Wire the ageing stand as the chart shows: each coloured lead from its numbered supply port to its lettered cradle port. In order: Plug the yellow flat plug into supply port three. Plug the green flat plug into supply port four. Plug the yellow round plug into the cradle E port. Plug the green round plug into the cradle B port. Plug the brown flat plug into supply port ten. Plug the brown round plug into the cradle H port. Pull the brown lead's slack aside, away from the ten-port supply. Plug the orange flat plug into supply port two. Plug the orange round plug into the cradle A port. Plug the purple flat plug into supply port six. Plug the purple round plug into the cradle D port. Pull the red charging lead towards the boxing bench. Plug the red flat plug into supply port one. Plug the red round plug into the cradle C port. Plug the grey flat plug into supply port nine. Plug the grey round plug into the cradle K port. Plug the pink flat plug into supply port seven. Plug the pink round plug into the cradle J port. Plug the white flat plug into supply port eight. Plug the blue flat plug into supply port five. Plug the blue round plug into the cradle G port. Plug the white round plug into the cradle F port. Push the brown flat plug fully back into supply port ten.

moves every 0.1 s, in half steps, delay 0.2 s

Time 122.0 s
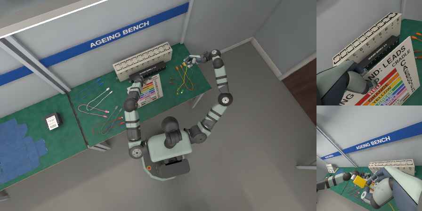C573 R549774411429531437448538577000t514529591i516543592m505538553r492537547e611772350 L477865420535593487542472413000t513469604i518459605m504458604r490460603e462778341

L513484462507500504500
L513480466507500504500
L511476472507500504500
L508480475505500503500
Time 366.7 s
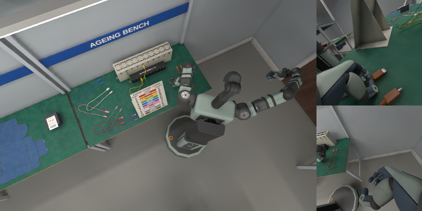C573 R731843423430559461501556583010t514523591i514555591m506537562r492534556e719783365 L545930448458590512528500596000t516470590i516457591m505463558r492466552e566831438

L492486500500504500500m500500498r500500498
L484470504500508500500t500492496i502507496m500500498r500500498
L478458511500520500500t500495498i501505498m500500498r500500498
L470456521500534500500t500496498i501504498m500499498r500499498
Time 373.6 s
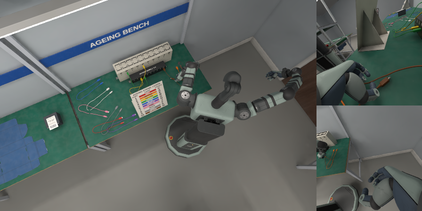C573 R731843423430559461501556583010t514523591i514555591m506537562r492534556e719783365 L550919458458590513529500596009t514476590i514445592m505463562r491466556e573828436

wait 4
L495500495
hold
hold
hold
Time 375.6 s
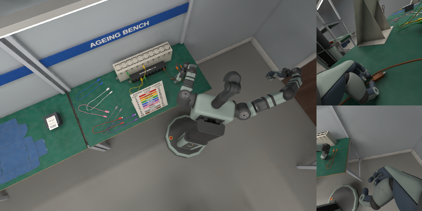C573 R731843422430559461501555583010t514523591i514555591m506537562r492534556e719783365 L548929459457590509520500598005t515474590i515448590m506464562r491466555e575843431

Lt501491497i502508497
Lt501493497i502508497m500500497r500500498
Lt500494498i501506498m500500497r500500498
Lr500500498
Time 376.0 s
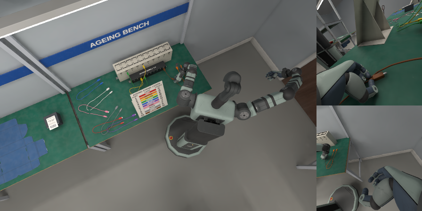C573 R731844423430559461501556583010t514523591i514555591m506537562r492534556e719783365 L548929459457590509521501598000t515468588i516453589m506464560r491466553e575843431

Lt500494497i500507497m500500497r500500498
Lt501493497r500500498
Li501507497m500500497r500499498
Lr500499498
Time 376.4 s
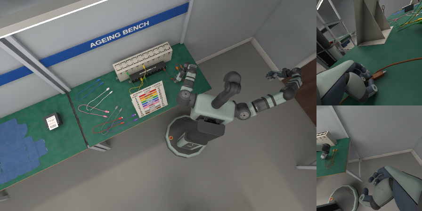C573 R731843422430559461501555583010t514523591i514555591m506537562r492534556e719783365 L548929459456590509520501598000t515468589i516453590m506464557r491466551e575843431

Lt501492497r500499498
Li502507496m500499499
Lt500495498i501504498m500500501r500500501
Lt500501500i500499500m500500505r500501504
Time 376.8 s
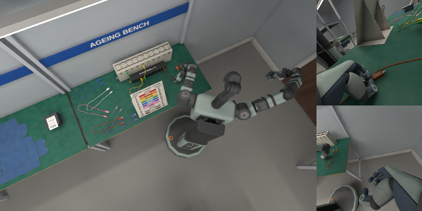C573 R731843423430559461501555583010t514523591i514555591m506537562r492534556e719783365 L548929459456590509520501598000t515468589i516453590m506463554r491465549e575843431

Lt499505501i498495501m500499507r500500506
Lt499506501i498494501m500499506r500501505
Li498494502m500500505r500501504
Li498494502m500500502
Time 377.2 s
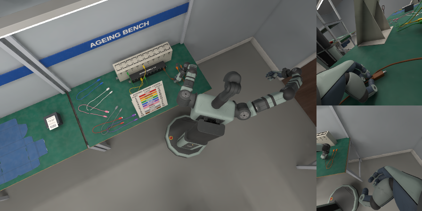C573 R731843423430559461501556583010t514523591i514555591m506537562r492534556e719783365 L548929459456590509521501598000t515469590i516453590m506463558r491466552e575843431

Li498494502r500500501
Li498493502m499500500
L497498495
L497496495t500497500i499498502
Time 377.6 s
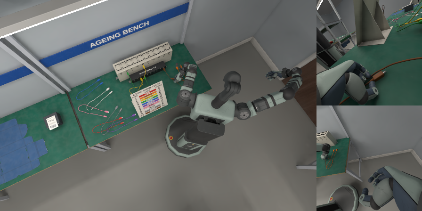C573 R731843423430559461501556583010t514523591i514555591m506537562r492534556e719783365 L548929460456590509521501598004t514474590i515450590m506463562r491467555e575843431

Lt500494500i500503501
hold
L497498497i500505500
Lt501497500i501505500
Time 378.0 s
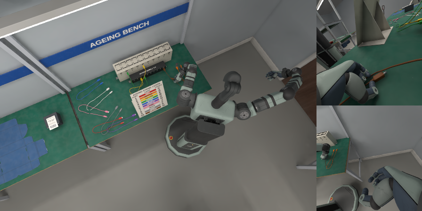C573 R731843423430559461501556583010t514523591i514555591m506537562r492534556e719783365 L548929459456590508520501598003t514472591i515448592m505463562r491466555e575843431

Li501505500
Lt500497500i501506500
Lt500502500i501506499
Lt500497498i500505497
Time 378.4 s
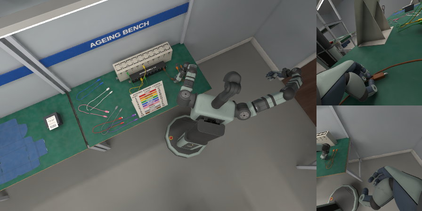C573 R731843423430559461501556583010t514523591i514555591m506537562r492534556e719783365 L548929459456590508520501598000t515468591i516452593m505463562r491466555e575843432

Lt501493495i501509494m501500498r500500498
Lt502489494i502510493m501500497
Lr500500497
Lm500500497
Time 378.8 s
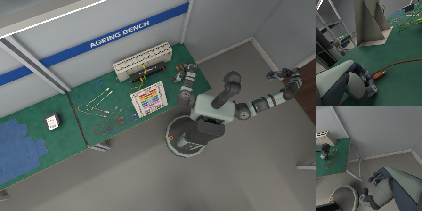C573 R731843423430559461501556583010t514523591i514555591m506537562r492534556e719783365 L548929459456590508520501598000t515468591i516454592m505463561r491466555e575843432

Lr500500498
Lt501489494m500500497r500500498
hold
Lm500500497r500500498
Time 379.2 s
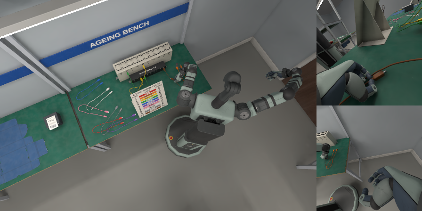C573 R731843423430559461501556583010t514523591i514555591m506537562r492534556e719783365 L548929459456590509520501598000t515468591i516454592m506463557r491466552e575843432

hold
Lm500500498r500499498
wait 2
L501500506m500499499r500499498
L505498515
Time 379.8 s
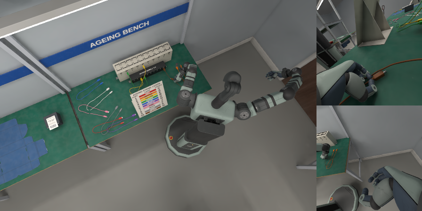C573 R731843423430559461501556583010t514523591i514555591m506537562r492534556e719783365 L548929459456590508520501598000t515468591i516454592m506463554r491465549e575843432

L508498517
L509498514
L506498509
hold
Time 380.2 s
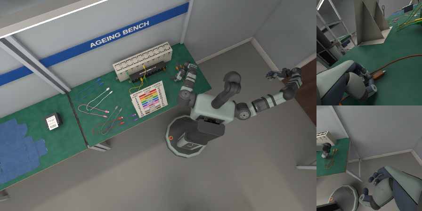C573 R731843423430559461501556583010t514523591i514555591m506537562r492534556e719783365 L550929463456590508520501598000t514468591i516454592m506462553r491464547e576845430

hold
hold
Lt502491495i502508495r500500501
Lt501496497i501503497m500501504r500501504
Lt500502499i499497499m500502507r500502506
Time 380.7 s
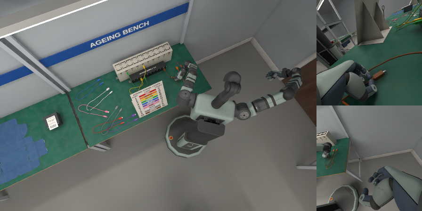C573 R731843423430559461501556583010t514523591i514555591m506537562r492534556e719783365 L551929464457590509521501598000t514468591i516454592m506462553r491464547e576847429

Lt500505500i498495500m500500506r500502506
Li498494500m499500505r500500505
Li499496500m499500504r500500503
Lm500500503
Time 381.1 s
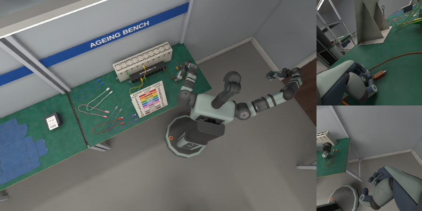C573 R731843423430559461501556583010t514523591i514555591m506537562r492534556e719783365 L551929464457590509521501598001t515470590i516451591m506463559r491467553e576847429

hold
L495500497
L495504497i500501500
L495504497t500495500i500503501
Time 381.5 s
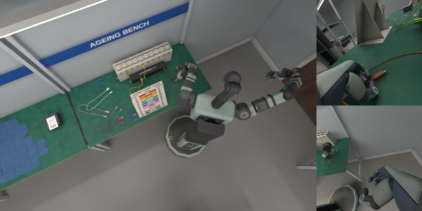C573 R731843423430559461501556583010t514523591i514555591m506537562r492534556e719783365 L551929464457590509521501598004t515473591i515448591m505463562r491466555e576847429

Lt500494500i501504501
Lt500496500i501505500
Lt500497500i501506500
Lt499497499i500506499
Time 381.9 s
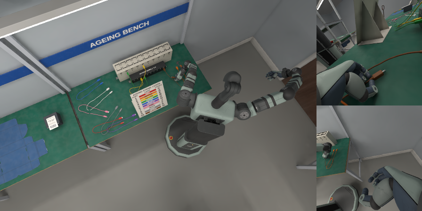C573 R731843423430559461501556583010t514523591i514555591m506537562r492534556e719783365 L550929464457590509521500598000t515469591i515451592m506463563r491466555e575848429

Lt500500499i500502499
L497500495t500494497i501506496m500500498r500500498
Lt501490495i502509494m500500497
Lr500500497
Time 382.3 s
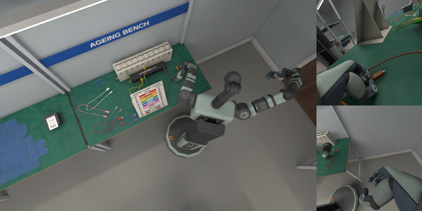C573 R731843423430559461501556583010t514523591i514555591m506537562r492534556e719783365 L550929464457590509521501598000t515469590i516454592m506463562r491466555e575848429

Lt501492496i502507496m500500497
Lt500495498i501505498m500500497r500500498
Lt500496498i500504498r500500498
Lm500500497r500500498
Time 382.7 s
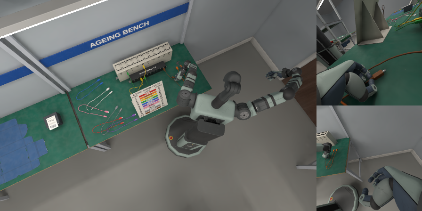C573 R731843423430559461501556583010t514523591i514555591m506537562r492534556e719783365 L550929464457590509521501598000t515468590i517455592m506463559r491466552e575848429

Lt500494497i500506497r500500498
Lt500495498i501505498m500500498r500499498
Lm500500498r500499498
Lt500494497i501506497
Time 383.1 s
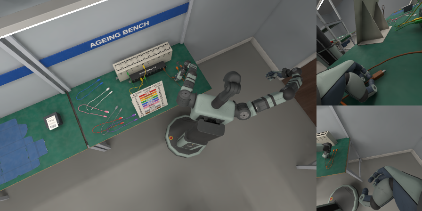C573 R731843423430559461501556583010t514523591i514555591m506537562r492534556e719783365 L550929464457590509521501598000t515468590i516455592m506463556r491466550e575848429

Lt501493497i501507496m500499498r500499499
Lt500492496i501508495r500499499
Lt501491495i502508495
L497490497t501490494i502509494r500499499
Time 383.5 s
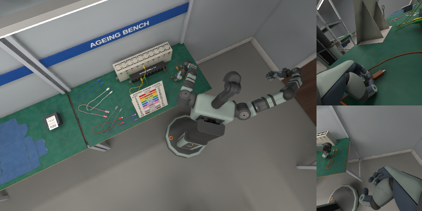C573 R731843423430559461501556583010t514523591i514555591m506537562r492534556e719783365 L550929464457590509521501598000t515468591i516455592m506462553r491465548e575847429

L498474498500502500500t501491495i502508495
L490452502502506500500t500494497i499505497
L482434504502514500500t500495498
L467422509500526500500
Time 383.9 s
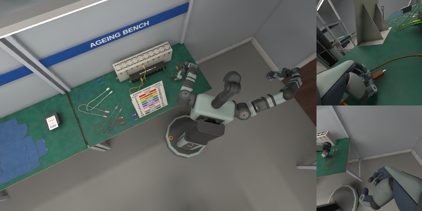C573 R731843423430559461501556583010t514523591i514555591m506537562r492534556e719783365 L550926464457590509522500598000t515468590i518455592m506462553r491464547e576845430

L453418517498538498500t501494497i501506497
L439422522500548498500t501495497i501505497
L430432526500554498500t501494497i501506497
L423446530500556498500t501495498i500505498e460414505
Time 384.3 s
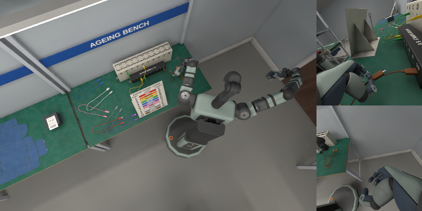C573 R731843423430559461501556583010t514523591i514555591m506537562r492534556e719783365 L541907469462590521548500588000t514468591i516455592m506462553r491464547e569817439

L418458535500554500500
L421470540500548500500t501495497i501505497
L428486543500536498500i501505497
L439498538500522500500t501494497
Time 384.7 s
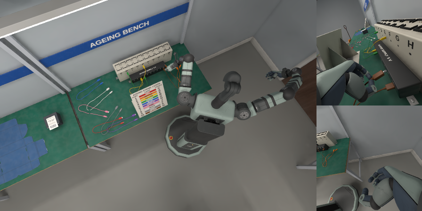C573 R731843422430559461501556583010t514523591i514555591m506537562r492534556e719783365 L526898476473591532577500564000t514468591i516455592m506462553r491464547e562803439

L456506531500512500500
L473506518500506500500
L489502507
hold
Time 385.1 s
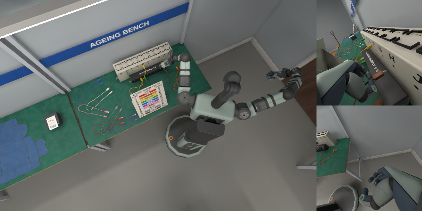C573 R731843423430559461501556583010t514523591i514555591m506537562r492534556e720783365 L514898485478591535586500551000t514468591i516455592m506462553r491464547e555803440

hold
L497500497
hold
hold
hold
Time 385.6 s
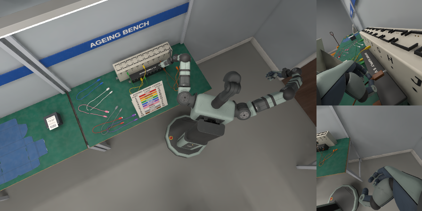C573 R731843423430559461501556583010t514523591i514555591m506537562r492534556e719783365 L514898485478591536586500551000t514468591i516455592m506462553r491464547e555803440

L500500498
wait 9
L498498498
hold
hold
hold
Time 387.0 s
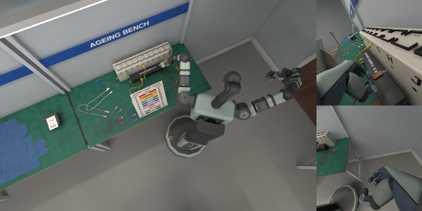C573 R731843423430559461501556583010t514523591i514555591m506537562r492534556e719783365 L514898485478591536586500551000t514468591i516455592m506462553r491464547e555803440

L495500503496498499500
L492498510493498497500
L490498512493498497500
L492500512
L492500510498500498500
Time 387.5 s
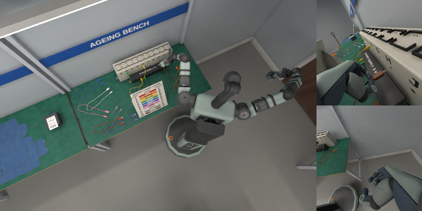C573 R731843423430559461501556583010t514523591i514555591m506537562r492534556e719783365 L514898486479592533585501552000t514468591i516455592m506462553r491464547e555805440

L492498508
L493498506
L494498508
L491496514
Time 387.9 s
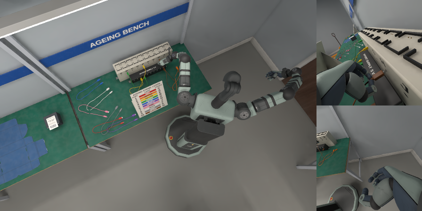C573 R731843423430559461501556583010t514523591i514555591m506537562r492534556e719783365 L512898489479593531585502553000t514468591i516455592m506462553r491464547e556808440

L490496519t502493497i501506497
L487496523t503492496i502507496
L485496526i502509495
Lt503491495
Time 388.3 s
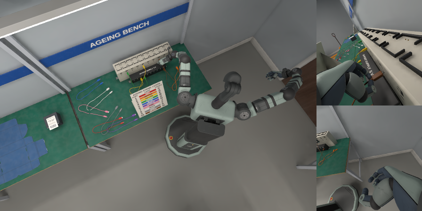C573 R731843422430559461501555583010t514523591i514555591m506537562r492534556e719783365 L512897490479593530585502553000t513468591i516454592m506462553r491464547e556810441

Lt503490495i501511494
L492496510t503490494
L498496500
L501498494
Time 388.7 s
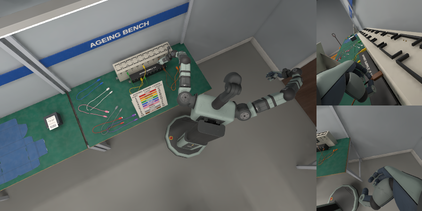C573 R731843422430559461501555583010t514523591i514555591m506537562r492534556e719783366 L511897491479593530585502553000t512468591i516454592m506462553r491464547e556811441

L504498489
L504496489
Lt502490495i502509495
Lt502489494i502510494
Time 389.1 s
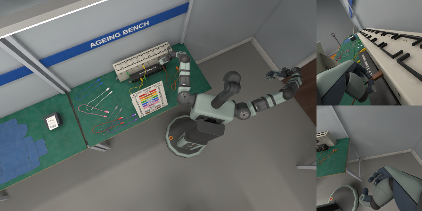C573 R730843423430559461501556583010t514523591i514555591m506537562r492534556e719783366 L511898491479593531585502552000t514468591i516455592m506462553r491464547e556809441

hold
L499498496
hold
hold
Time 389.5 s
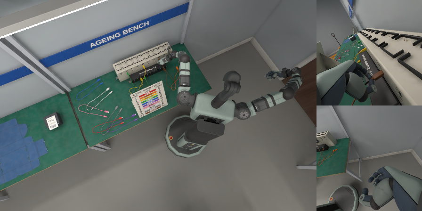C573 R731843423430559461501556583010t514523591i514555591m506537562r492534556e719783365 L511897491479593531585502552000t514468591i516455592m506462553r491464547e556808441

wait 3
L499498496
hold
hold
Lt501491495i501508495m500500501r500500501
Lt501499498i500500497m500501504r500501504
Lt500506499i499492499m500500505r500500505
Lt501509501i499490500m500501504r500502506
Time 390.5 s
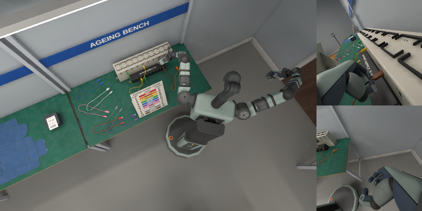C573 R731843423430559461501556583010t514523591i514555591m506537562r492534556e719783365 L511897491479593531585502552000t514468591i516455592m506462554r491464548e556808441

Lt500509501i499490501r500502505
Lt500505500i499495500m499500504r500501503
Lt500501499m499500504r500500502
Lm500500504r500500501
